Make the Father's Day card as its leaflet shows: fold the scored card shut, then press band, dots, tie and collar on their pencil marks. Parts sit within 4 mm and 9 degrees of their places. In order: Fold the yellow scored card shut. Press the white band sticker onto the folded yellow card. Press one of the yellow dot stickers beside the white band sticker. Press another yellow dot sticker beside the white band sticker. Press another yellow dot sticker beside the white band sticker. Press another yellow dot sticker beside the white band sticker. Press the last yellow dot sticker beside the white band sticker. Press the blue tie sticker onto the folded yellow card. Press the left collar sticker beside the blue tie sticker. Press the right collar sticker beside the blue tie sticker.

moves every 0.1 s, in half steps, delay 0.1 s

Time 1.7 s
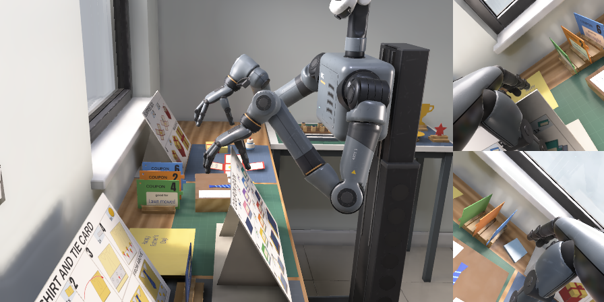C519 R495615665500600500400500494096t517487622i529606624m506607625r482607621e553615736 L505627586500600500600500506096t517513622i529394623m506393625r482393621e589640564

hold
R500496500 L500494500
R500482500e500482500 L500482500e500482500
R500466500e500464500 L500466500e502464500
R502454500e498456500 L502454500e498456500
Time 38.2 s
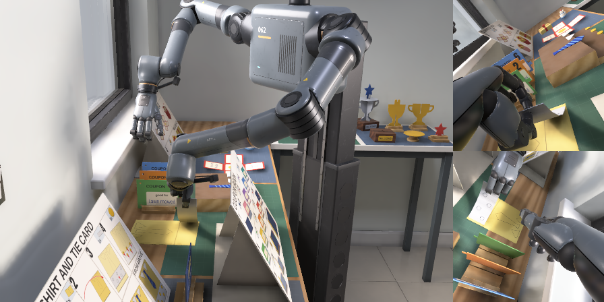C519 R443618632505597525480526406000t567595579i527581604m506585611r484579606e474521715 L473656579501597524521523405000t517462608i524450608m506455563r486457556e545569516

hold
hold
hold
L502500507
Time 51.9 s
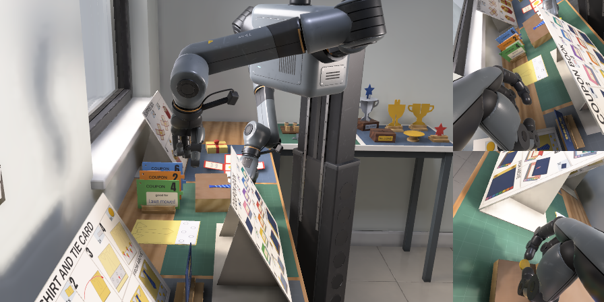C519 R522668621499600504459503409003t518531608i525557608m506544567r487540559e537573719 L484597505504598479522479405010t517472607i526435609m506456574r487460567e567517496

R423488442507492498500
R424496441504484498500
R424500438500478497500
R427506438497476497500
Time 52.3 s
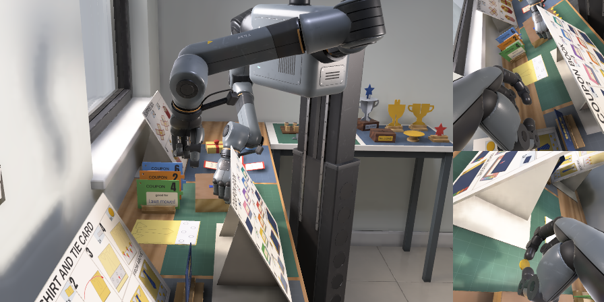C519 R505666608499600507467507406003t518531608i525557608m506544565r487541559e519583712 L484597504504598479522479405010t517472607i526435609m506456574r487460567e567517496

R428512436491478498500
R430516435487484497500
R434518433483496499500e449516451
R438520431482508500500e485528450
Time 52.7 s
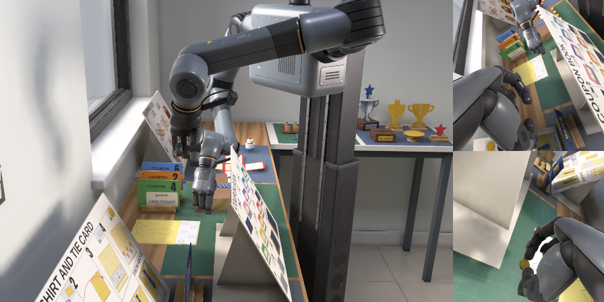C519 R489669593500600501481501402003t518531608i525557608m506544565r487541559e498588702 L484597504504598479522479405010t517472607i526435609m506456574r487460567e567517496

R442520429487520502500e515542442
R445520426495528503500
R446518422504528501500
R450514426513524498500
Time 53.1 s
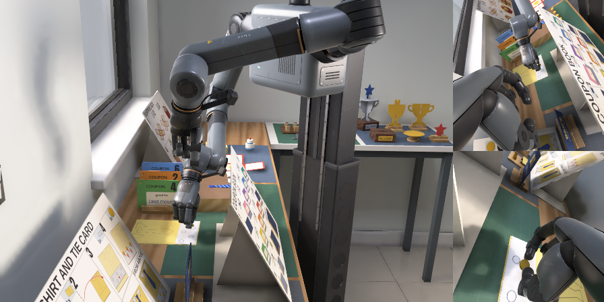C519 R477674576499600494467494406003t518531608i525557608m506544565r487541559e498596688 L484597504504598479522479405010t517472607i526435609m506456574r487460567e567517496

R469506453510514498500
hold
hold
R502498504500500500500
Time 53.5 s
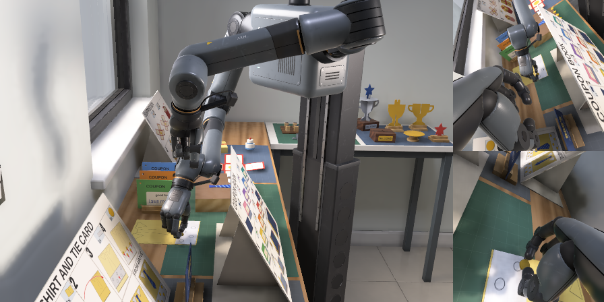C519 R471675568500600500459500409003t518531608i525557608m506544565r487541559e497600675 L484597504504598480522479405010t517472607i526435609m506456574r487460567e567517496

hold
Rt500505497i500497499r500501499
hold
hold
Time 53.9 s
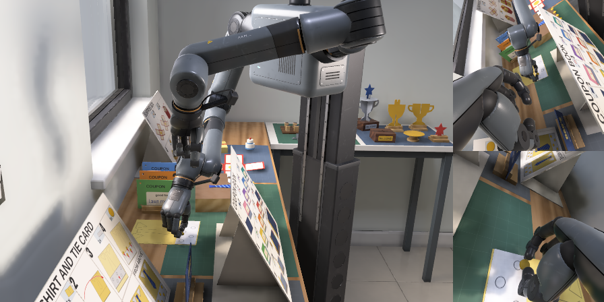C519 R471675568500600500459500409003t517531607i525558609m506544565r487542558e497600675 L484597504504598479522479405010t517472607i526435609m506456574r487460567e567517496

R500500500
R497502500
hold
hold
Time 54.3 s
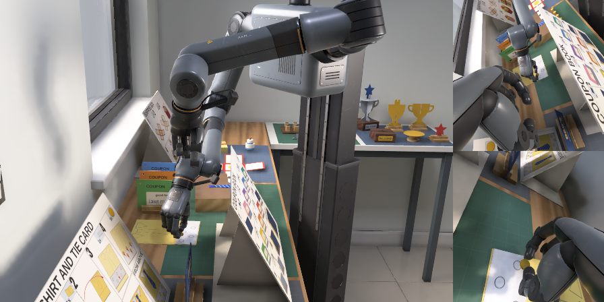C519 R471675568500600500459500409003t517532607i525558609m506544565r487542558e496600675 L484597504504598479522479405010t517472607i526435609m506456574r487460567e567517496

hold
R504512495
R506524492500498500500
R504524495
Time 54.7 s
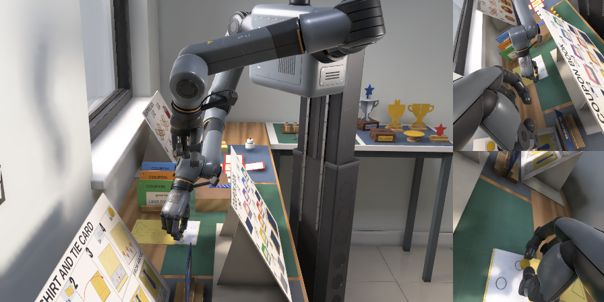C519 R471677567500600500459500409003t517532607i525558609m506544565r487542558e497600674 L484597504504598479522479405010t517472607i526435609m506456574r487460567e567517496

R501518498t501503499i500497498
R500512500t500501500i500499500
Rt500500501i500501500
Rt500499500i500502501
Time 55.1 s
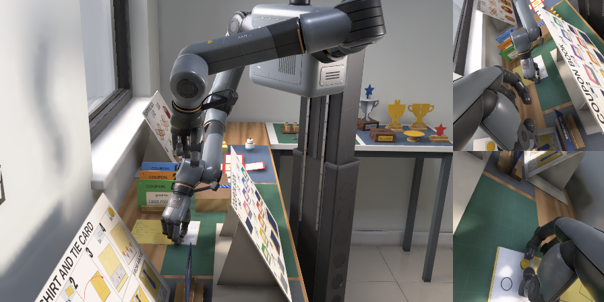C519 R472680567500600500460500408004t517531607i525558609m506544565r487542558e498601672 L484597504504598479522479405010t517472607i526435609m506456574r487460567e567517496

Rt500498500i500503501
R502502501t500497500i500504501
R502500501t500494501i501509501m500500502r500499501
R500494500i501509501m500499505r500499505
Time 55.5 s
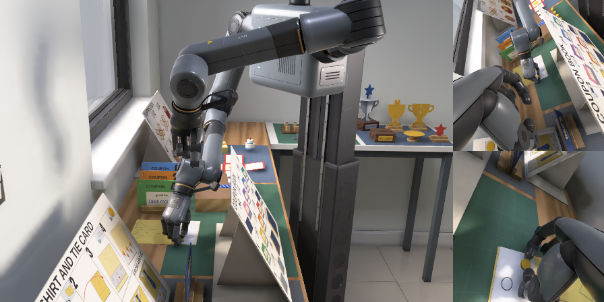C519 R472680567500600500460500408006t517529607i525559608m506544565r487542558e498601672 L484597504504598479522479405010t517472607i526435609m506456574r487460567e567517496

R500488503t501499500i501508500m500500506r500498506
R504490517507500498500t501502500i500502500m500500506r500499506
R507496529512500495500i500499500m500500505r500499504
R503504521510500495500i500498500r500500503
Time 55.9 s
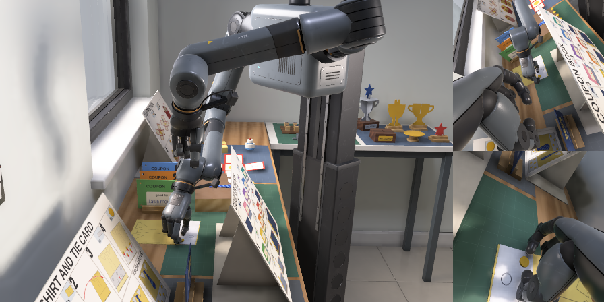C519 R472678570501600504460504409012t517527607i526567609m506544572r487540564e497600674 L484597504504598479522479405010t517472607i526435609m506456574r487460567e567517496

R502510507i500498500m500500502
hold
hold
hold
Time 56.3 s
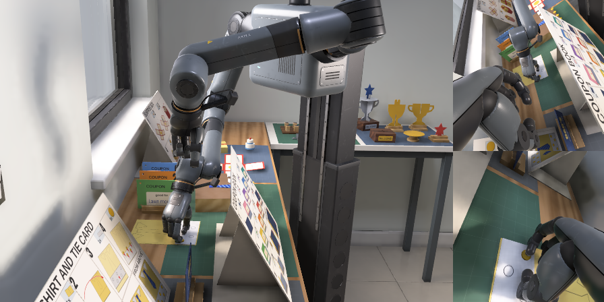C519 R473679571503600506460507409010t517528608i526565608m506543574r487540566e496600675 L484597504504598479522479405010t517472607i526435609m506456574r487460567e567517496

hold
R500486503
R503468508500498500500
R516468540498490496500
R533478575498484493500
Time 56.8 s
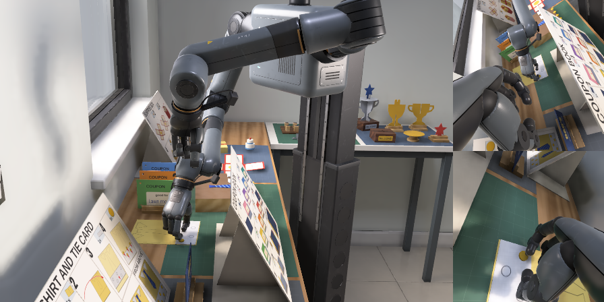C519 R473676572503600506460507408010t517528607i526565609m506544574r487540566e495599677 L484597504504598479522479405010t517472607i526435609m506456574r487460567e567517496

R545482589501490493500
R552482587505500494500e519468577
R561482579508510497500
R569482570511518499500
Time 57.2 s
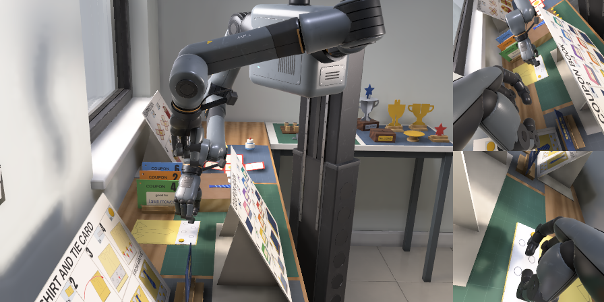C519 R482671590507600507466509406010t517528607i526565609m506544574r487540566e497592694 L484597505504598479522479405010t517472607i526435609m506456574r487460567e567517496

R575480564512524502500
R580480560509528508500
R583484560504524514500e607476544
R583488563497516519500e599458548
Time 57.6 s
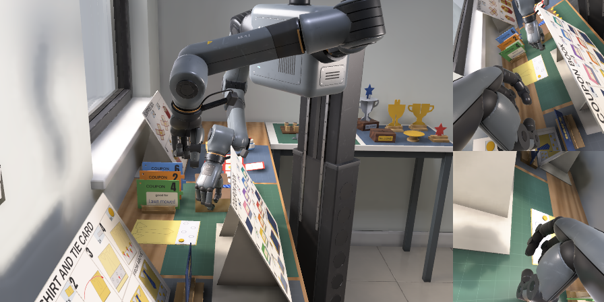C519 R498667605507599513450514414010t517528607i526565609m506544574r487540566e515589706 L484597504504598480522479405010t517472607i526435609m506456574r487460567e567517496

R579496568489502522500e582438555
R575504572483488520500e561426558
R573512575484476510500e533424554
R568518577487470500500e506432545
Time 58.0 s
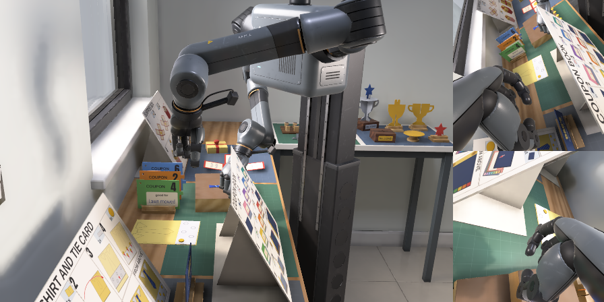C519 R516665621491600503448498414010t517528607i526565609m506544574r487540566e534572721 L484597504504598480522479405010t517472607i526435609m506456574r487460567e567517496

R567524578495470488500e484444537
R560524572503474481500e475458526
R536514544503486487500e483476514
R513506516e493492505
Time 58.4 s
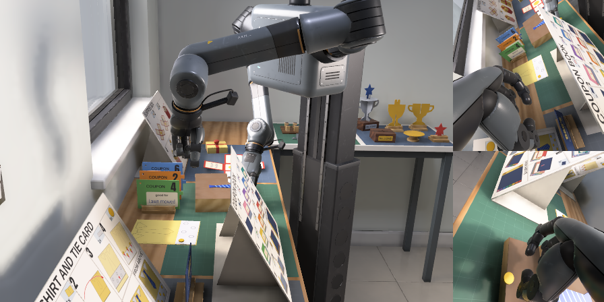C519 R529670637499600500466499406010t517528607i526565609m506544574r487540566e531563727 L484597504504598479522479405010t517472607i526435609m506456574r487460567e567516496

Re497500500
hold
R500502500
R500514500
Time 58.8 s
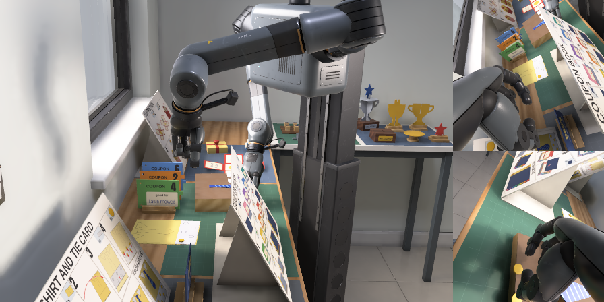C519 R530670637500600500466500406010t517528607i526565609m506544574r487540566e531562727 L484597504504598479522479405010t517472607i526435609m506456574r487460567e567516496

R502528501501498498500
R499528502
R499522502500500500500
R500512500
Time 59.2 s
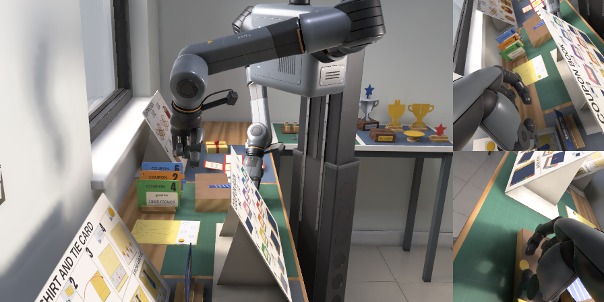C519 R530675637500600500467500405010t517528607i526565609m506544574r487540566e531565725 L484597504504598479522479405010t517472607i526435609m506456574r487460567e567516496

hold
Ri500501501
hold
Rt500502501i500498501
R502502501t500504501i500496501
R502498501t500505500
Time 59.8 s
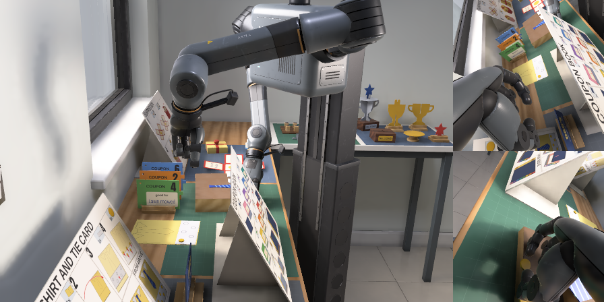C519 R530675637500600500467500406010t517527607i526564609m506544574r487540566e532566725 L484597504504598479522479405010t517472607i526435609m506456574r487460567e567516496

Ri500495500
Ri500495500
Rt500497500i500495500
Ri500495500
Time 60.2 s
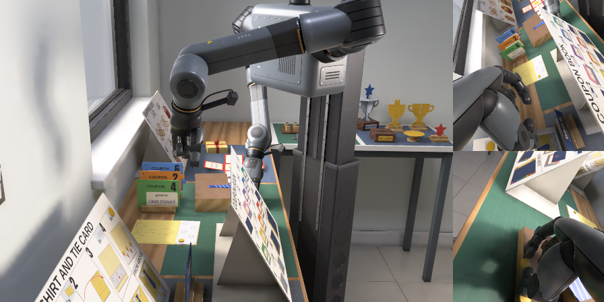C519 R530675637500600500467500406003t517531608i525559609m506544574r487540566e532566725 L484597504504598479522479405010t517472607i526435609m506456574r487460567e567516496

R500500500t500500499i500498499
Rt501504499i500497498m500500497r500500497
R500500503t500504499
R500498503t500504499i499496498m500500497r500500497
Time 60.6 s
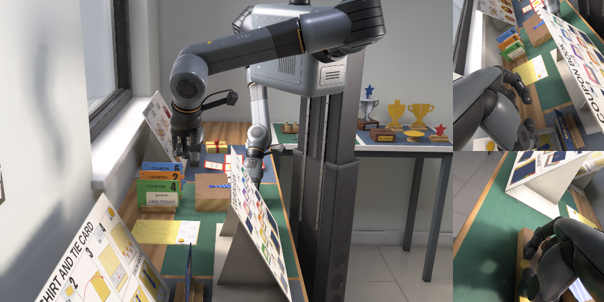C519 R530675637500600500467500406003t517530607i525557609m506544573r487540565e532566725 L484597504504598480522479405010t517472607i526435609m506456574r487460567e567516496

R500494500t500504499m500500497r500500497
R500488497m500500497r500500497
R501484498m500500497r500500497
R497480495502500501500t501505498m500500497r500500497
